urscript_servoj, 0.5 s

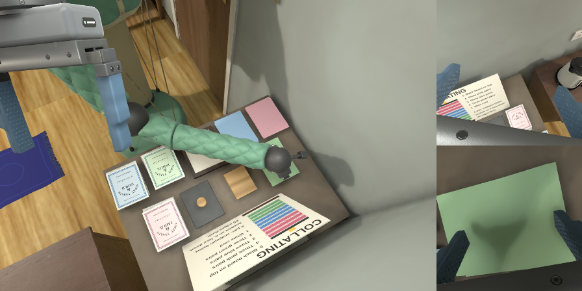R joints 39 -9 -34 60 33 -87 -41, 847 214 851, -5 36 -93, 96 -23 -14, 100. L joints 120 13 -90 97 80 -67 43, 760 -239 1591, 62 -38 -69, -67 -71 -21, 110. Torso joints 874. Base. Camera 946 -195 1859, -28 25 -93, 64 77 2
servoj([0.6761, -0.1632, -0.5877, 1.0405, 0.5732, -1.5113, -0.7093]) # right
rq_move(23) # right
servoj([2.0936, 0.2305, -1.5646, 1.6864, 1.3976, -1.1669, 0.7518]) # left
rq_move(0) # left
set_torso([0.874])
set_base([0.000, 0.000, 0.0000])

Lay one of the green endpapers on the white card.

servoj([0.5883, -0.0967, -0.8151, 1.3482, 0.2150, -1.4974, -0.5197]) # right
rq_move(210) # right
servoj([2.0940, 0.2307, -1.5644, 1.6872, 1.3976, -1.1671, 0.7524]) # left
set_base([0.000, 0.000, 0.0004])
